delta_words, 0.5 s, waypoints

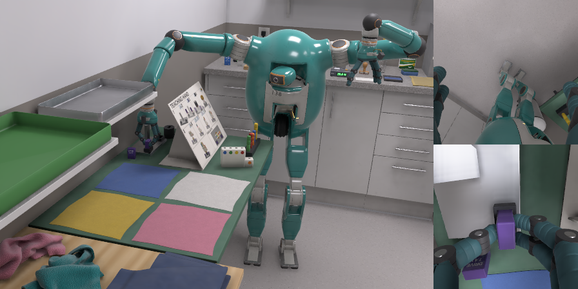R -275 720 1864, 0 100 2, 96 0 -26, 12, tips 0 -14 144, 12 14 146, -12 14 146. L 617 420 1857, 0 100 0, -91 0 -41, 126, tips 0 75 145, 12 -74 147, -12 -74 147. Base. Camera 776, 1 36 93, 100 -3 0

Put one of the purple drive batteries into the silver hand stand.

R up 1 tipaway 0 close 12t500527485i500477490m500477489 L down 1 tipaway 0 B500500500
